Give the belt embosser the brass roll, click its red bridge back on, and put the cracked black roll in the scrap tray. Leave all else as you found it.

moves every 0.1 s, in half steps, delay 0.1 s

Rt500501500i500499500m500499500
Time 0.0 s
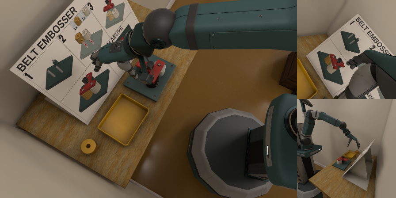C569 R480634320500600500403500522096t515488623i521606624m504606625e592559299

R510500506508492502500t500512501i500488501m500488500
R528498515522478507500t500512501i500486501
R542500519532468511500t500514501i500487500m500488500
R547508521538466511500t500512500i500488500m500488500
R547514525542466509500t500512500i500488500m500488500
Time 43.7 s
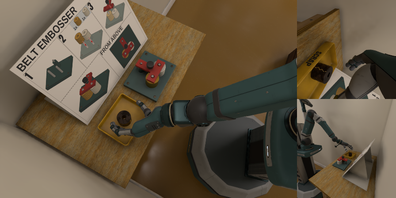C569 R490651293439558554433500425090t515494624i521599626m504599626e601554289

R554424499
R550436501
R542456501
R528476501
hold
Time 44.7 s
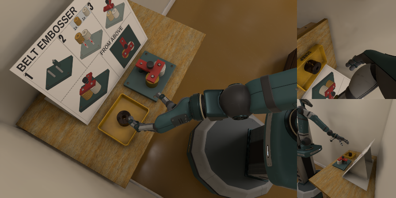C569 R503636293439558554433500425090t515494624i521599626m504599626e622549289

hold
hold
hold
hold
hold
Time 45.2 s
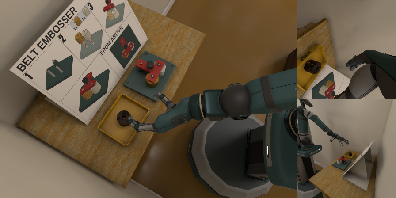C569 R503636293439558554433500425090t515494624i521599626m504599626e622549289

done
